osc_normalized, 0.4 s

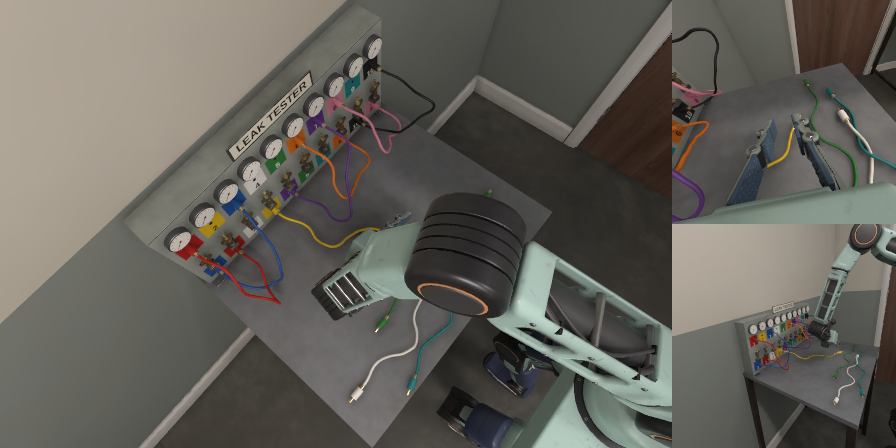R 468 -73 90, 2 -83 -56, -100 -3 1, 29. Base. Camera 319 224 938, 30 -21 -93, -75 -65 -10

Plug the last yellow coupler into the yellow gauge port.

[-0.027, 0.038, -0.119, 0.011, -0.008, -0.263, 0.58, 0.000, 0.000, 0.000]
